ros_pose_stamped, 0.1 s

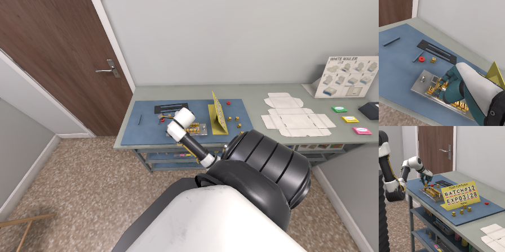R 410 -333 952, 13 13 -98, 72 -69 0, 4, tips 15 32 124, 16 58 125, 7 45 63, -10 42 56, -22 42 51. Base. Head -46 53. Camera 41 -58 1548, 42 -43 -80, -72 -70 0
pose: {position: {x: 0.4104, y: -0.3326, z: 0.9524}, orientation: {x: -0.916, y: -0.390, z: -0.084, w: 0.034}}
gripper: {position: 0.0041}
thumb: {thumb_x: 0.0152, thumb_y: 0.0323, thumb_z: 0.1238}
index: {index_x: 0.0162, index_y: 0.0582, index_z: 0.1250}
middle: {middle_x: 0.0068, middle_y: 0.0447, middle_z: 0.0630}
ring: {ring_x: -0.0100, ring_y: 0.0418, ring_z: 0.0563}
little: {little_x: -0.0218, little_y: 0.0415, little_z: 0.0509}
base: {forward: 0.0000, left: 0.0000, turn_left: 0.000}
head: {pan: -0.800, tilt: 0.921}

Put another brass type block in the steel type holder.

pose: {position: {x: 0.4026, y: -0.3369, z: 0.9373}, orientation: {x: -0.918, y: -0.386, z: -0.084, w: 0.033}}
gripper: {position: 0.0000}
thumb: {thumb_x: 0.0170, thumb_y: 0.0443, thumb_z: 0.1205}
index: {index_x: 0.0178, index_y: 0.0476, index_z: 0.1212}
middle: {middle_x: 0.0068, middle_y: 0.0441, middle_z: 0.0636}
ring: {ring_x: -0.0100, ring_y: 0.0429, ring_z: 0.0558}
little: {little_x: -0.0211, little_y: 0.0408, little_z: 0.0514}
base: {forward: 0.0001, left: 0.0000, turn_left: 0.000}
